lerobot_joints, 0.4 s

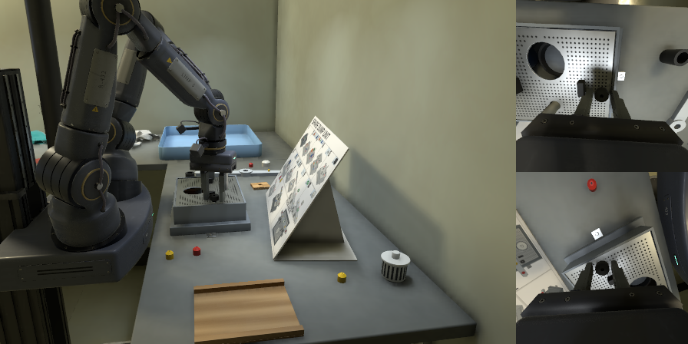R joints -54 29 -29 117 -6 46 145, 353 -60 91, 0 0 -100, -92 39 0, 33. L joints -12 20 8 121 -28 50 -143, 355 134 91, 0 0 -100, 5 100 0, 33. Torso joints 496. Base. Camera 309 -995 451, 16 94 -30, 99 -17 1
{"right_j1.pos": -53.8, "right_j2.pos": 29.3, "right_j3.pos": -28.8, "right_j4.pos": 116.9, "right_j5.pos": -6.0, "right_j6.pos": 46.3, "right_j7.pos": 144.6, "right_grip.pos": 30, "left_j1.pos": -12.3, "left_j2.pos": 19.6, "left_j3.pos": 7.6, "left_j4.pos": 121.1, "left_j5.pos": -28.2, "left_j6.pos": 50.1, "left_j7.pos": -142.9, "left_grip.pos": 30, "t1.pos": 496.1, "forward.pos": 0.0, "left.pos": 0.0, "turn_left.pos": 0.0}

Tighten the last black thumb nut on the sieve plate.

{"right_j1.pos": -43.3, "right_j2.pos": 27.1, "right_j3.pos": -15.9, "right_j4.pos": 117.0, "right_j5.pos": -14.3, "right_j6.pos": 47.2, "right_j7.pos": 99.7, "right_grip.pos": 30, "left_j1.pos": -19.7, "left_j2.pos": 19.3, "left_j3.pos": -1.2, "left_j4.pos": 121.4, "left_j5.pos": -24.8, "left_j6.pos": 48.7, "left_j7.pos": -93.8, "left_grip.pos": 30, "t1.pos": 496.1, "forward.pos": -0.1, "left.pos": -0.1, "turn_left.pos": 0.0}
